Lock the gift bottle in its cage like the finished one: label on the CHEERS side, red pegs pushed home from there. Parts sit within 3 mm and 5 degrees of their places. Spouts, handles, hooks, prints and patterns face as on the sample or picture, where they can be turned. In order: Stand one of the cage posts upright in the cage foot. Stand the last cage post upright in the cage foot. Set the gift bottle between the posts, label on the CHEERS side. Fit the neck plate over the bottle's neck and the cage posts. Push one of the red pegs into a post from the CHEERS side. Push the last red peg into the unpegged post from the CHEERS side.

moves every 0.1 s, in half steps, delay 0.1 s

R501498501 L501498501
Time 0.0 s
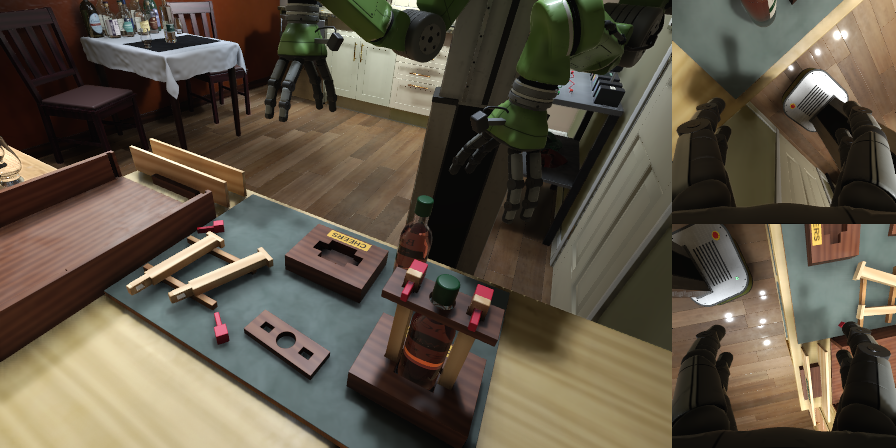C536 R485560428502599485438490422126t518426647i518574647m482574647r482426647e545530471 L568575382493600504467494594126t518574647i518426647m482426647r482574647e629519431

L507496499499498501500
L516490496497492500500
L533482491496484501500
L552472485493474501500e526506519
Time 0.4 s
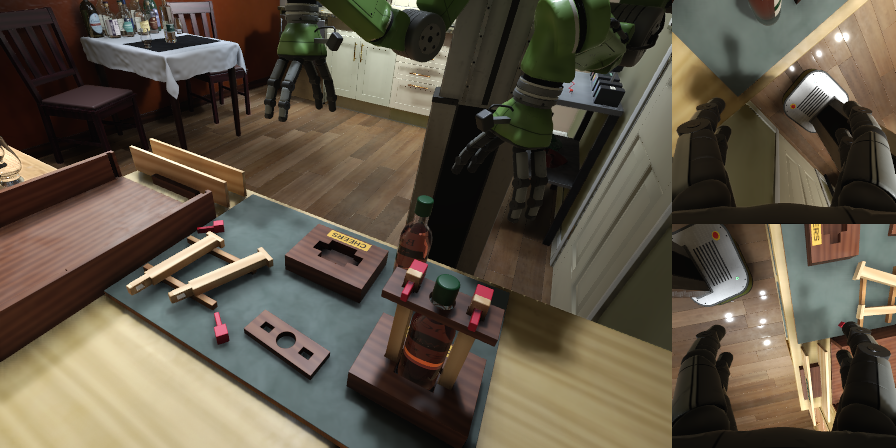C536 R484560428502599486438490422126t518426647i518574647m482574647r482426647e545530471 L569574381493600502464495593126t518574647i518426647m482426647r482574647e630519432

L563466480490468501500e530506524
L570462479490464501500e529504525
R501498501 L501498501500500500500
R501500501
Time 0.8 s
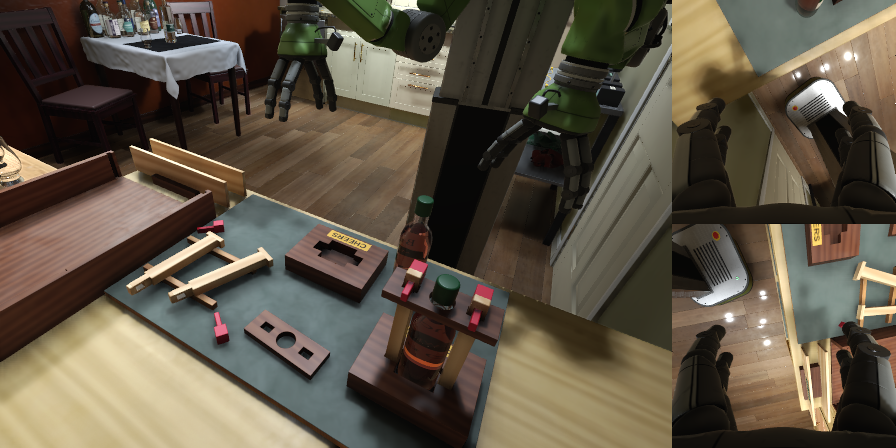C536 R485560428502599486438490422126t518426647i518574647m482574647r482426647e545530471 L582567377491599494445500584126t518574647i518426647m482426647r482574647e636520437

hold
hold
L501500501
hold
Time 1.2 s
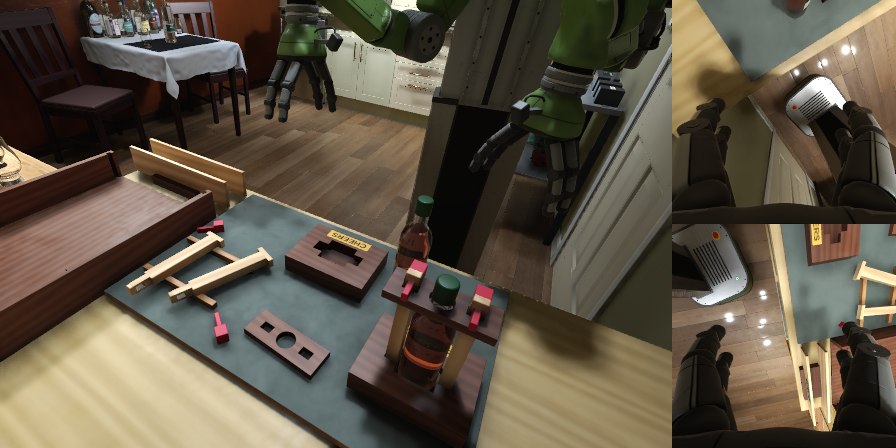C536 R484560428502599486438490422126t518426647i518574647m482574647r482426647e545530471 L577570378492600497452498588126t518574647i518426647m482426647r482574647e634520435

R503498497499500501500 L508496500499498501500
R502498490497498506500 L517492498497492500500
R500502476495496513500e504522502 L530484491496486501500e505496506
R497504462492494521500 L544476486494478500500
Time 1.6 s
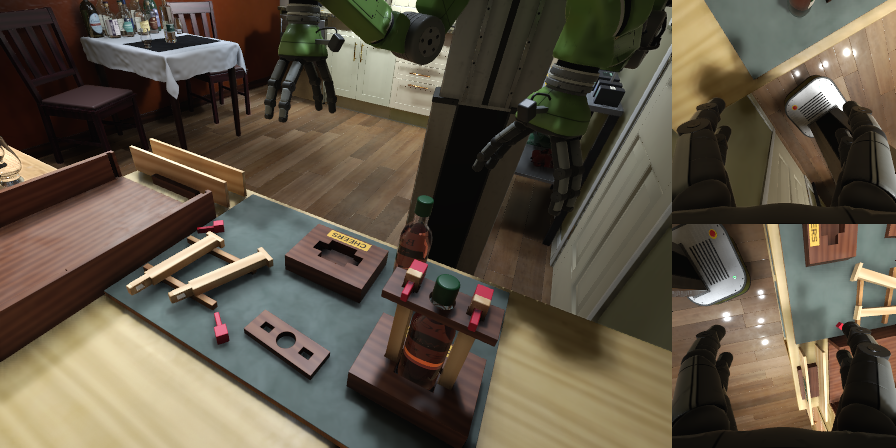C536 R484560426500599484439487422126t518426647i518574647m482574647r482426647e545531471 L579569378492600496449499586126t518574647i518426647m482426647r482574647e635520436

R498504450491492525500 L557468482493472501500
R497504443488492528500 L563464480490468501500
R497506443486490529500e514524512 L565466479492466500500
R496504449488492528500 L562468481492468500500
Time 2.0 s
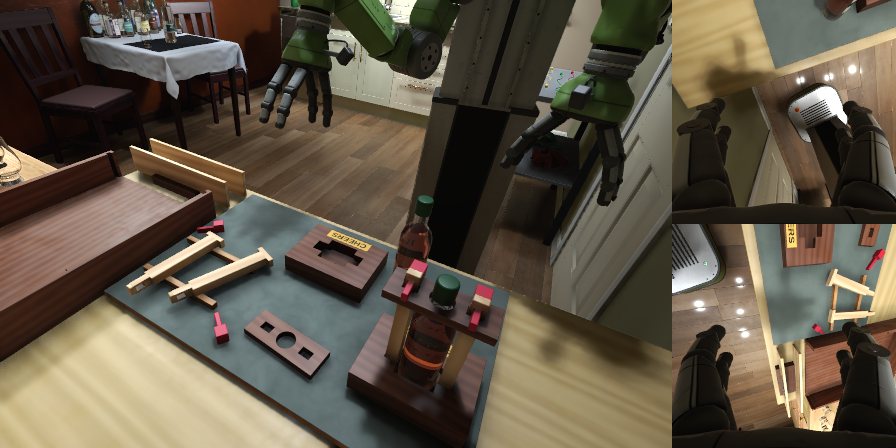C536 R483561415483596477447472420126t518426647i518574647m482574647r482426647e545539471 L590562373492599489433503574126t518574647i518426647m482426647r482574647e639519440

R497502459489494521500 L549474485494474500500
R498502472492496515500 L533482491496484498500
R499500484495496510500 L519490494497490500500
R500500494 L509496498
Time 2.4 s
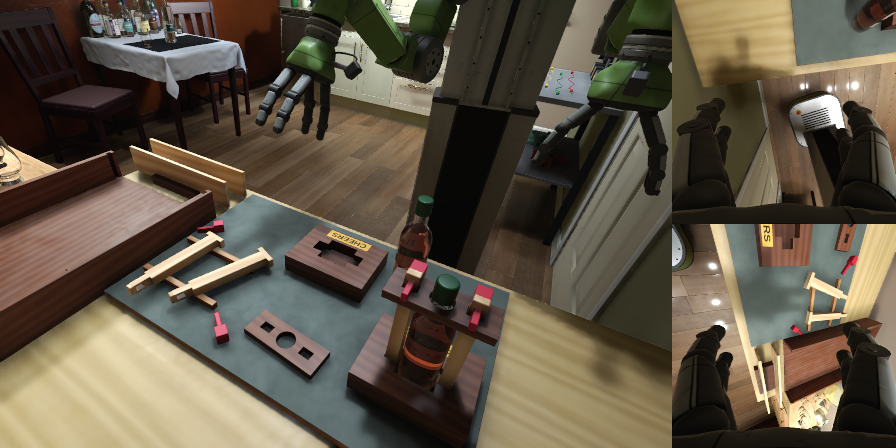C536 R482562408472591471455461420126t518426647i518574647m482574647r482426647e548541473 L599557370494599484422505562126t518574647i518426647m482426647r482574647e641518443

hold
hold
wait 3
R503498503 L501498504
hold
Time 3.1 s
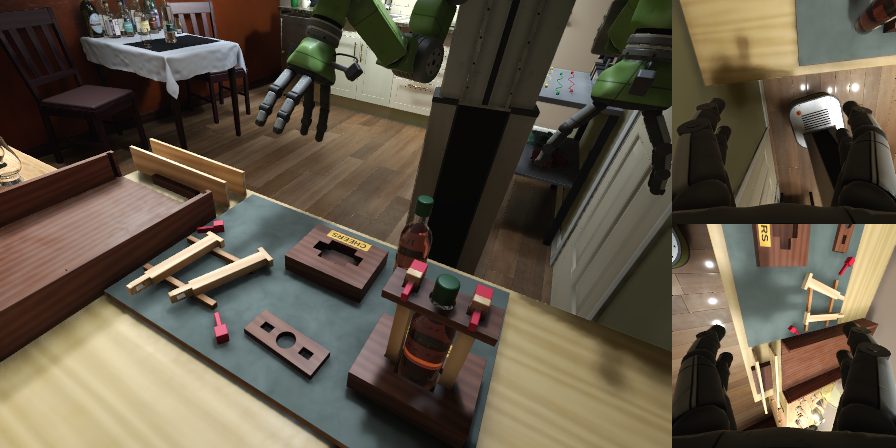C536 R482562407470591470456459420126t518426647i518574647m482574647r482426647e548542474 L600557370494598484421505561126t518574647i518426647m482426647r482574647e641518444

hold
hold
B503497497
B512489488
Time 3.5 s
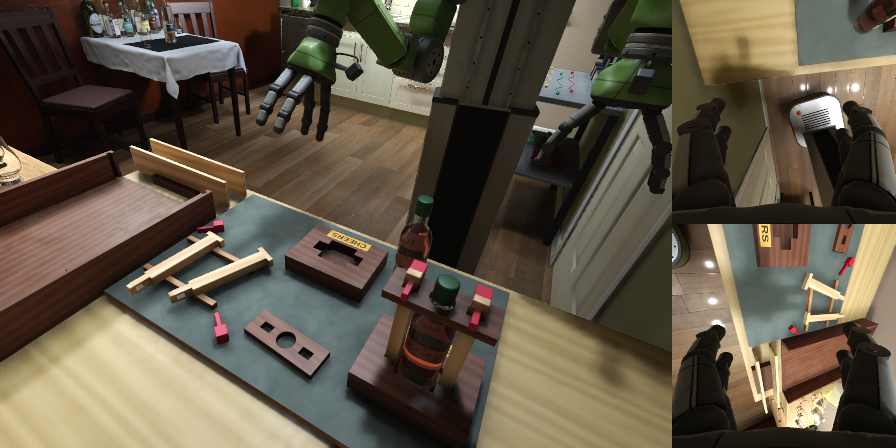C536 R482562407470591470456459420126t518426647i518574647m482574647r482426647e548542474 L600557370494598483421506561126t518574647i518426647m482426647r482574647e641518444

B523477476
B533467465
B539460458
B542457455
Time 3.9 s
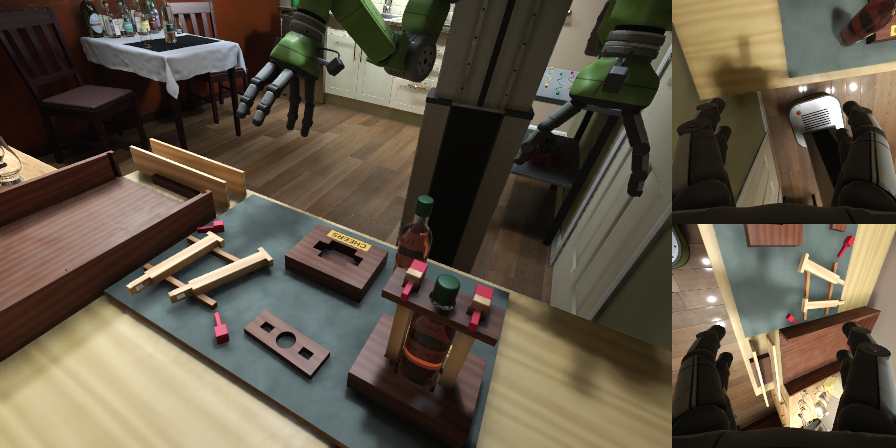C536 R470560410468590471452458423126t518426647i518574647m482574647r482426647e538542472 L586557366492598484424505565126t518574647i518426647m482426647r482574647e629518436

B540458457
B535464462
L512496507 B526474471
B515485483
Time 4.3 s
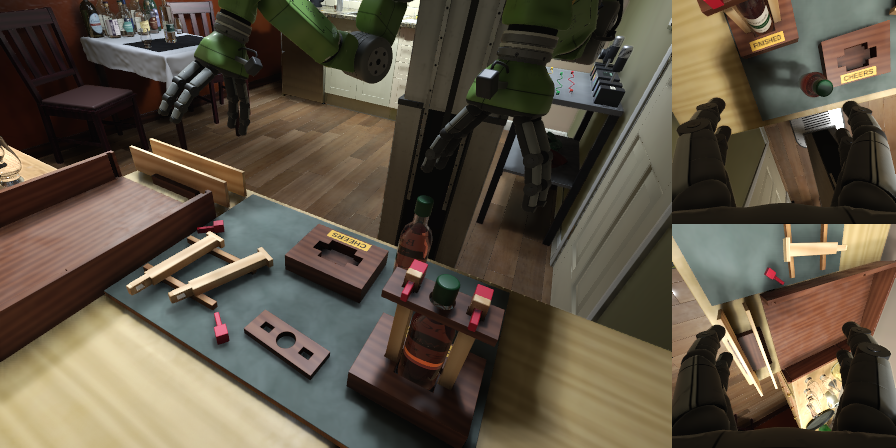C536 R438563414466591476442460429126t518426647i518574647m482574647r482426647e517542469 L547557357492599485433506574126t518574647i518426647m482426647r482574647e603518423

hold
hold
hold
hold
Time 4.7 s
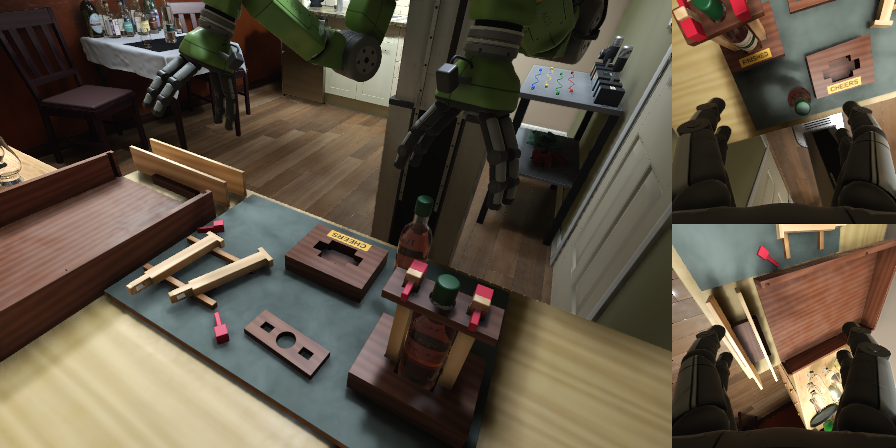C536 R433562418465591477441459431126t518426647i518574647m482574647r482426647e513542470 L541557357491598485435506576126t518574647i518426647m482426647r482574647e597518421

hold
hold
hold
hold
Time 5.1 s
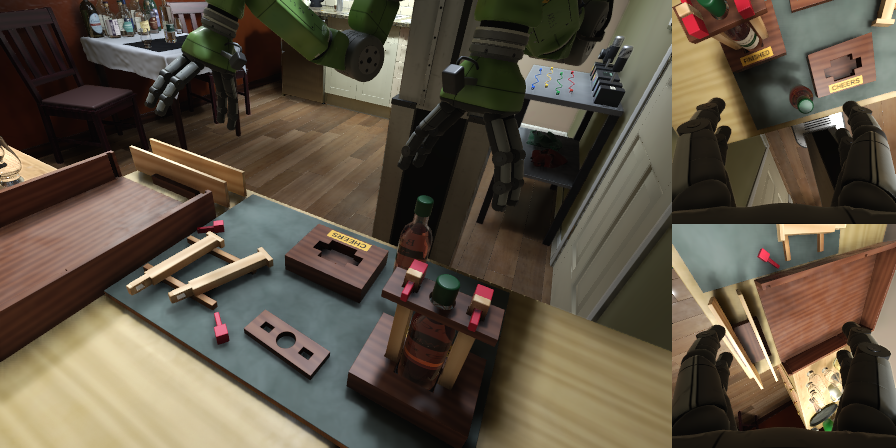C536 R433562417465591477441459431126t518426647i518574647m482574647r482426647e512542469 L541557357491598485435505576126t518574647i518426647m482426647r482574647e597518420

hold
hold
R502502497505496506500t500502500i500498500m500498500r500502500 L504500501502494501500t500498500i500502500m500502500r500498500
R498508489511494512500t500508500i500492500m500492500r500508500e502500501 L500500500502488501500t500492500i500508500m500508500r500492500e496510495
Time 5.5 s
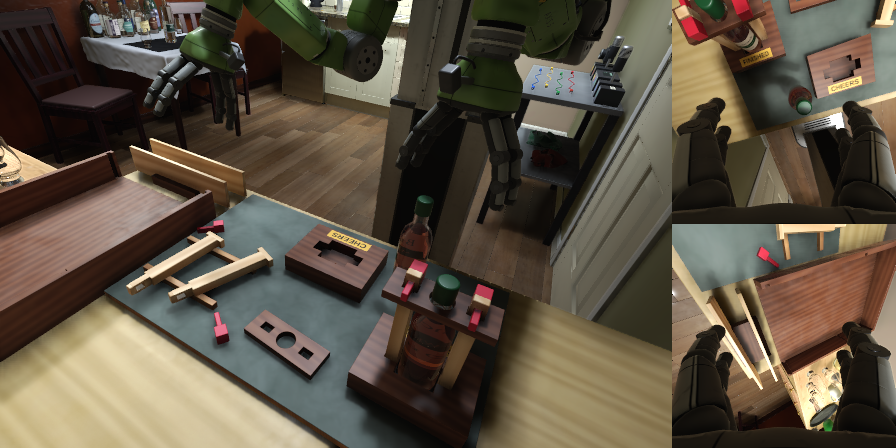C536 R433562418465591477441459431126t518426647i518574647m482574647r482426647e512542469 L541557357491598485435506576126t518574647i518426647m482426647r482574647e597518420

R495510482515488520500t500512500i500488500m500488500r500512500 L497500500503480502500t500488500i500512500m500512500r500488500
R496510478518484527500t500511500i500489500m500489500r500511500e507500507 L496502502503472502500t500489500i500511500m500511500r500489500e493522493
R497508476518482530500t500508500i500489500m500489500r500511500 L498502503505464503500t500491500i500511500m500511500r500489500
R499508477517482532500t500506500i500489500m500489500r500511500 L499502504504462505500t500494500i500511500m500511500r500489500
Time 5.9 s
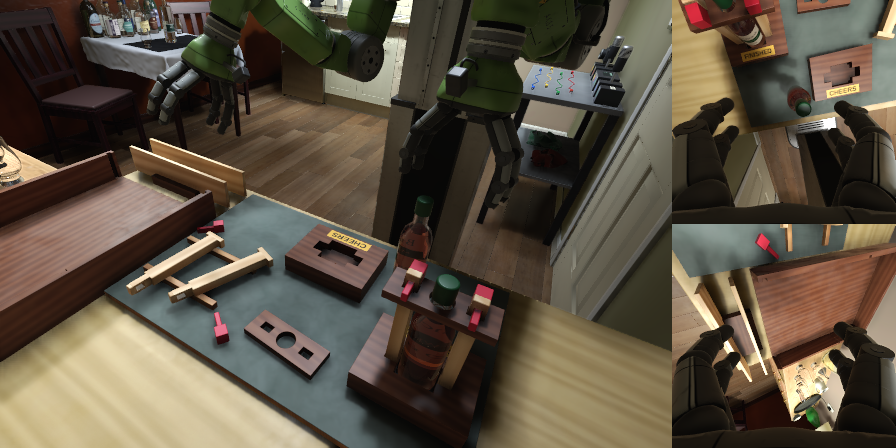C536 R432563415457588482449459424112t518436647i518564647m482564647r482436647e513542471 L541557357491599486428503569113t518564647i518436647m482436647r482564647e596520419

R498504479517480532500t500505500i500489500m500489500r500511500 L501502506507462505500t500496500i500511500m500511500r500489500
R497502480517478532500t500505500i500489500m500489500r500511500 L499502504505462503500t500495500i500510500m500510500r500490500
R495502479515478530500t500507500i500489500m500489500r500511500 L498502503505462503500t500493500i500504500m500504500r500496500
R494502481515478530500t500508500i500489500m500489500r500511500 L498502503505462503500t500492500i500504500m500504500r500496500
